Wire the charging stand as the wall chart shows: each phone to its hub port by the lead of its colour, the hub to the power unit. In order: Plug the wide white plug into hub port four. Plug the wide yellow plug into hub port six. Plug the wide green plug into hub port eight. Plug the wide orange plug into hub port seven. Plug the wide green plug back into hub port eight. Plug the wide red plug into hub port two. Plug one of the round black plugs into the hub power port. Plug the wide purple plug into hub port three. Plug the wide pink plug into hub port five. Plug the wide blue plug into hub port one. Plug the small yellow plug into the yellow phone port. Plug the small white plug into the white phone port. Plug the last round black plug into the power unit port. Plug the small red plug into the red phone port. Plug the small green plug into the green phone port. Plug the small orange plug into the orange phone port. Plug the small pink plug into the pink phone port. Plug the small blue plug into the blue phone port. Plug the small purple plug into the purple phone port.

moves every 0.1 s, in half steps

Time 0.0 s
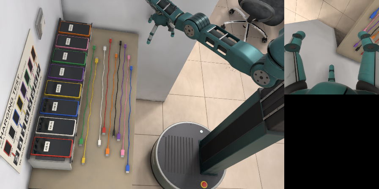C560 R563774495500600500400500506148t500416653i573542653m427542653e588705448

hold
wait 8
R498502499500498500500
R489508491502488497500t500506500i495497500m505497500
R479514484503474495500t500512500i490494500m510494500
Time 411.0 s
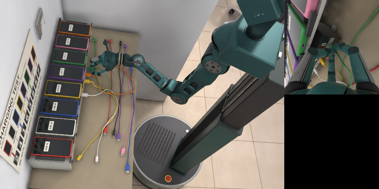C560 R481792441426567501567574497005t500502643i513508652m487508651e592781409

hold
R490500501m525486484
hold
hold
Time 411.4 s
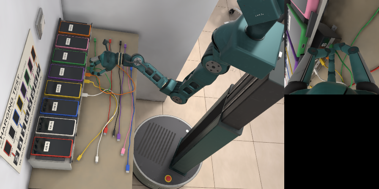C560 R481792441426568501567574497005t500503643i513508652m487508651e592781409

R488500500
hold
R486500500
hold
R486502500
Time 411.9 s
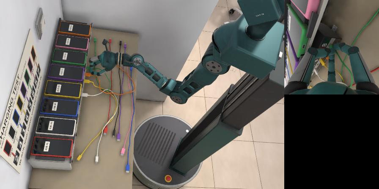C560 R481792441426568501568574497005t500503643i513508652m487508651e591781410

R484502502
hold
R486500500
hold
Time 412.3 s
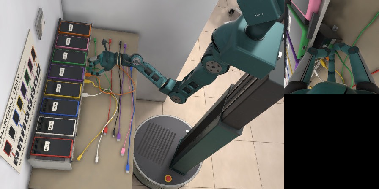C560 R480792441426568501568574497005t500503643i513508652m487507651e590781410

hold
Ri474485483
R496500500t500496503i480488488m519489489
R497500501t500487507i492495496m507496497
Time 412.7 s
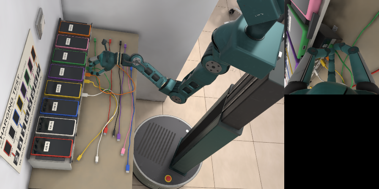C560 R480792441426567501567574497004t500501644i513508652m487508652e591781410

R498502499t500482509i501500500m499501501
R500502500t500485507i502501500m498501501
R500502500
R500502500t500496501
R502500501t500495501
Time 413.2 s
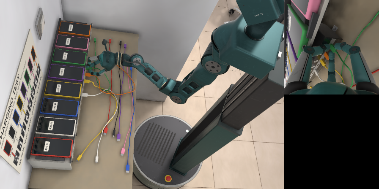C560 R480792441426567501567574497016t500486651i516509653m485509653e591781409

R503496499
R504492500t500495502i499499499
R507484500
R510478499
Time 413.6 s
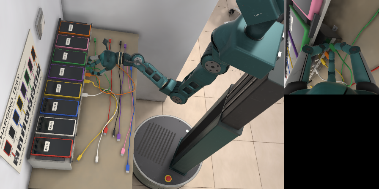C560 R481790441426567501567574497019t500482653i515509652m484509653e592781409

R514474500
R517476499t500501500
R510486499t500502499
R504496500
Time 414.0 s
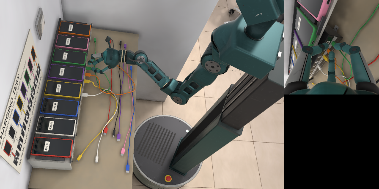C560 R484786441426567501567574497019t500481653i515509652m484509653e593782409

Ri500500501
R500500500
hold
hold
R500496488490502508500t500498500i502501500m498501500
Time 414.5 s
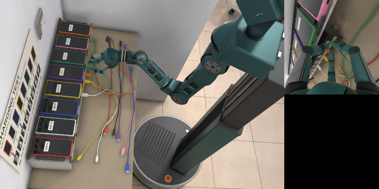C560 R484785441426567501567574496019t500483652i515509653m484509653e593782409

R502492478480506516500
R507488471470510524500t500498500
R511486469463512528500
R516486472457514530500
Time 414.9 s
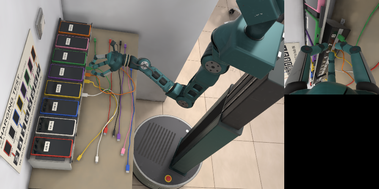C560 R485782435415552493552581473023t500480652i517510653m483510653e599782405

R517486473454516527500
R514484471452516526500
R509482468450514525500
R511486469449512524500
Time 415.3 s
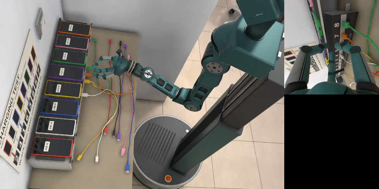C560 R488778428406531488532573440023t500480652i517510653m483510653e608782401

R513490473448512521500
R510488473445512519500
R505482470443510518500
R506490468441508514500
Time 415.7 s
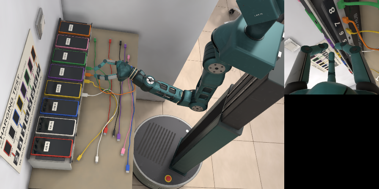C560 R490775422402512487517546413023t500480652i517510653m483510653e614782401

R507496471440508511500
R506494473440506511500
R502488471440504511500
R502492471441504507500
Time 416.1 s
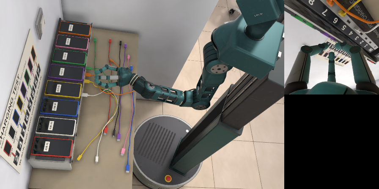C560 R491773416401498489511504401023t500480652i517510653m483510653e616781403

R503498469440504504500
R502500471440506504500
R501496472440506504500
R501498469440504502500
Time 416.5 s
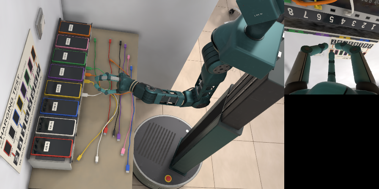C560 R492773410400491496507460409023t500480652i517510653m483510653e615781405

R502502468439502499500
R502504468440504497500
R501504469440504497500
R500504467440506497500
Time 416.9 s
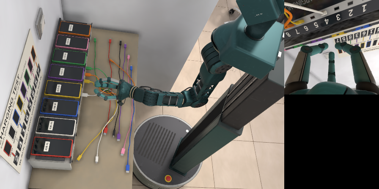C560 R492774403400492503504424435023t500480652i517510653m483510653e612782406

R501506465441506495500
R501508465441506493500
R503508466442506491500
R503510466441508488500
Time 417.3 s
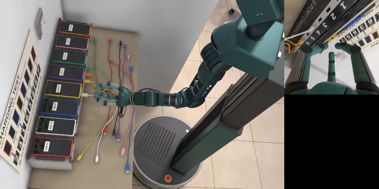C560 R493776396401501510496404474023t500480652i517510653m483510653e608782405

R502508463441508488500
R502510463442508486500
R503510462443510485500
R503512462441512484500
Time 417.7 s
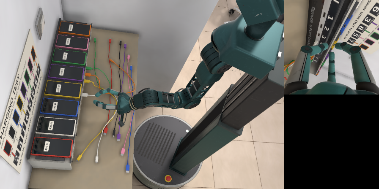C560 R493778388402517514486403518023t500480652i517510653m483510653e603782403

R503512462443512482500
R503512462445512479500
R504512460446512477500
R504512460447514475500
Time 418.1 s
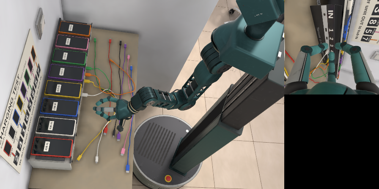C560 R495782379408538513476421557023t500480652i517510653m483510653e596782401

R506514461448514474500
R506514461448514469500
R506514461450514468500
R507514459452516464500
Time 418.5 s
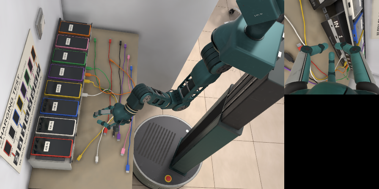C560 R496785370421561504469455584023t500480652i517510653m483510653e589781399

R509514460454516464500
R508514462456516462500
R509516463458516459500
R510516466459516457500
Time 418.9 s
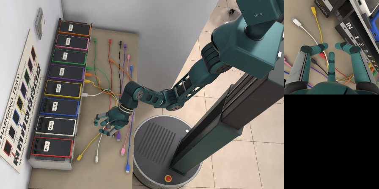C560 R499789362442581490473493596023t500480652i517510653m483510653e581779398

R510514466462516456500
R511514469464516453500
R511514472467514455500
R506510483480508473500
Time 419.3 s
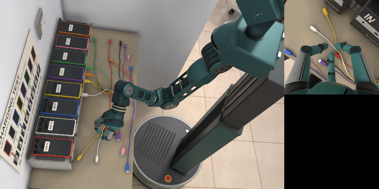C560 R502792355468591473487524596023t500480652i517510653m483510653e575778398

hold
hold
R502498501500500500500
hold
hold
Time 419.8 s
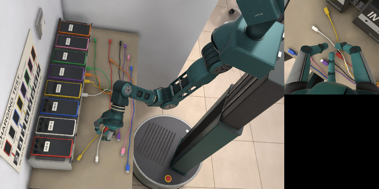C560 R502792355469591472487525596023t500480652i517510653m483510653e574777398

R505506489487508480500
R510512478476514460500
R510510478474514455500
R509506482477510462500
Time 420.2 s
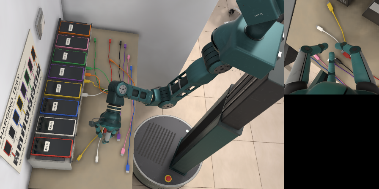C560 R504794351488592462502539592023t500480652i517510653m483510653e571776398

R505520489486506477500
R503534495494504491500
R503526499
R502510501
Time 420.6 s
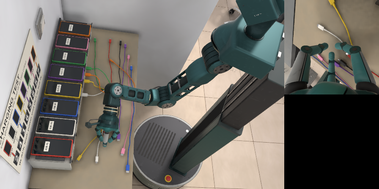C560 R506799349496590456509544589023t500480652i517510653m483510653e571776399

hold
hold
hold
R503510499502498501500
R504520500
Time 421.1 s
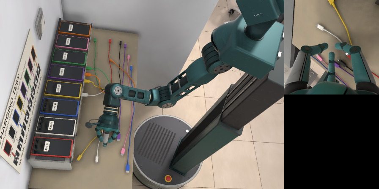C560 R506800349496590456509544589023t500480652i517510653m483510653e572777399

R503522502
R500518504
R497512508500502500500
R497506512500504500500
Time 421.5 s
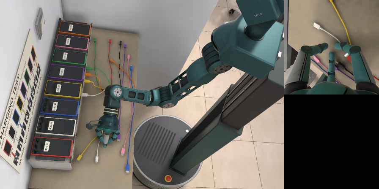C560 R506804350496590456509544589023t500480652i517510653m483510653e573777399

R494504520500508500500
R490504527500508500500
R491504532500508500500i502501500
R494504534
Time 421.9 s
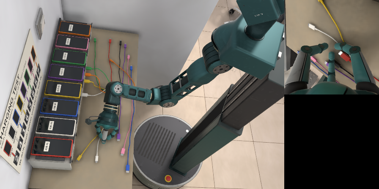C560 R504804355493590456513544589021t500480652i516509652m484509652e574777401

R500504533
R502502530m497502501
R502504523i503501501
R502504516
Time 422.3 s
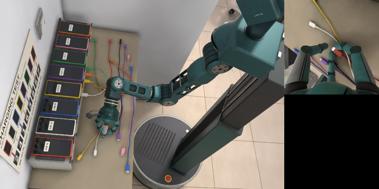C560 R504804361493590456514544589022t500480652i517510652m484509652e574778403

Rm497502501
R500504504501502498500m496502501
R501504503
Ri503502502m496502502
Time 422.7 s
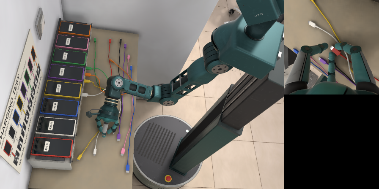C560 R504804362493590456515544589022t500480652i517510652m483510652e575778403

hold
hold
R501504503t500505500i497498501m502499501
Rm503498500
R501504503t500505500i496498500m504498500
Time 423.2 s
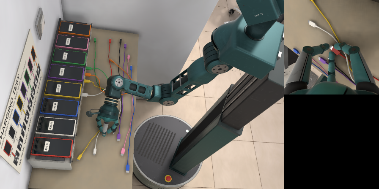C560 R504804363493590457515544589017t500484652i514508653m485509652e575778403

Rt500501499i498499499m502499499
Rt500504498i493496497m507496497
Rt500507497i489494495m511494495
R502502501t500508497i488493494m512493494
hold
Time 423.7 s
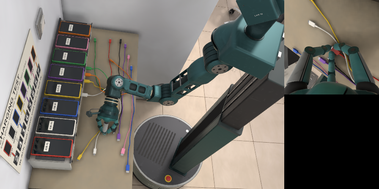C560 R504804363493590457515544589010t500491650i513508652m486508652e575778403

R501498498
R502496494500498500500i488493494
R501496484500492500500
R500496474500484500500
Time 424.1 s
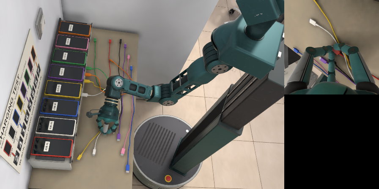C560 R505803361494590457513544589008t500494649i513507652m486508652e574777403

R503496459500478500500m512493494
R507498448500474500500
R513500439499478502500
R515500436500486500500t500498501i492495496m508495496
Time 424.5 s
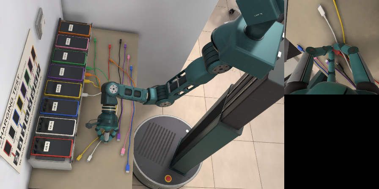C560 R506803351501590456498544590008t500494649i513507652m486508652e569775399

R514500438500498500500i492496496
R512500441500508500500
R510502452499512502500i491495495m509495495
R505504463499510502500t500501500i490494495m510494495
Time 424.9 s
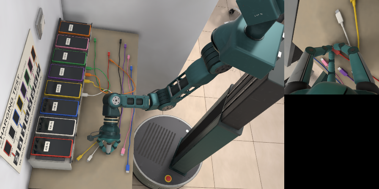C560 R509803338500590457500543590010t500492649i513508653m486508652e571776395

R501504477t500502499i488493494m511493494
R499504487m512493494
hold
hold
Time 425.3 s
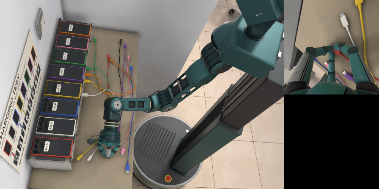C560 R509804335498590456502544590008t500494649i513507653m486508652e571776394

hold
R504500498
R506500494
R510500492500498500500
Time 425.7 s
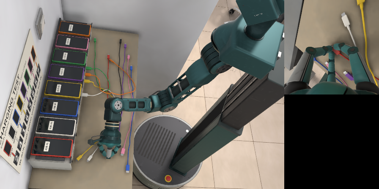C560 R510804334498590456501544590008t500494649i513507653m486508652e572776394

R510500492
R509502494500498500500
hold
R501502498
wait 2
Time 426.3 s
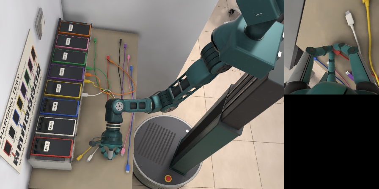C560 R511804333499590456500544590008t500494649i513507653m486508652e573776394

Rt500499500i490494494m510494495
Rt500494502i496497497m505497497
Rt500488503i502501499m498501499
Rt500487504i505503500m496502500
Rt500491502m496502500
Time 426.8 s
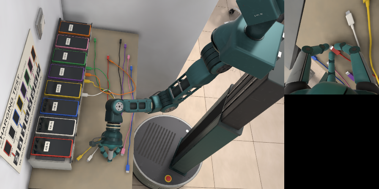C560 R511804333499590456500544590020t500482652i515509652m484509652e573776394

Ri504502500m496502501
R500500500i504502501
Rm497502501
R500498500498498499500
R498498499494498498500m497502501
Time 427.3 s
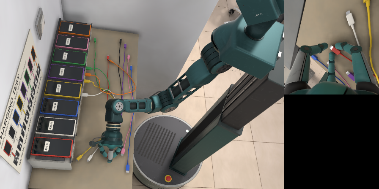C560 R511804333499590456500544590025t500479652i518511652m482510652e572776394

R499498502486498500500i502501501m498501501
R499500509474498500500i500500501m501500500
R500500514467498500500i499499500
R499502516464500501500m502499500
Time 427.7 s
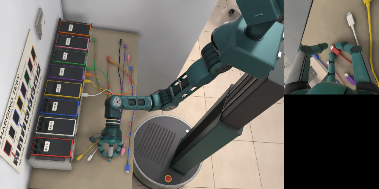C560 R511803334500581442499558581026t500479652i519511653m481511653e574777397

R500502514462500499500
R500502514462500499500
R500504514464500501500
R499504513468500501500
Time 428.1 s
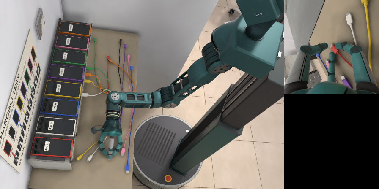C560 R511803337500562422499578562025t500479652i518511653m482510653e576778400

R499504509477500499500
R498504503
R500508500
R501512498
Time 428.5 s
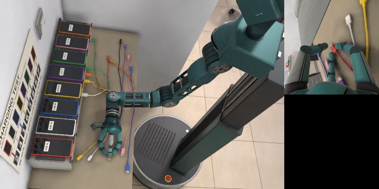C560 R511803338500553415499585553024t500479652i517510652m483510652e576778401

R501514498
Rm498501500
hold
Ri502501501m497502501
hold
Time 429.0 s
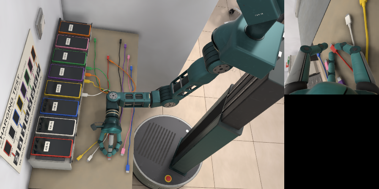C560 R511804338500553415499585553022t500479652i516509652m484509651e575778401

R503512499t500504500i498499501m501499501
Ri497498501m502499501
R503514499t500504500i501501501m499500501
R501516498t500504500m497502501
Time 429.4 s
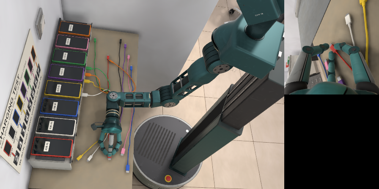C560 R511804338500553415499585553017t500484652i515509652m485508652e575778401

Rt500502500i499500500m499500500
R501518498t500502499i495497498m504498499
Rt500506497i489493495m510494496
Rt500511494i483490491m516491492
Ri483490490m516491491
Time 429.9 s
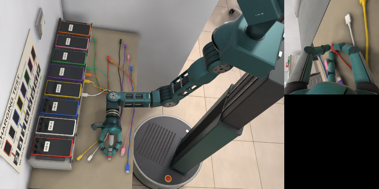C560 R511804338500553415499585553011t500491649i514508652m487508651e575778401

Ri483490490
R499514497
R499510497
R501504498
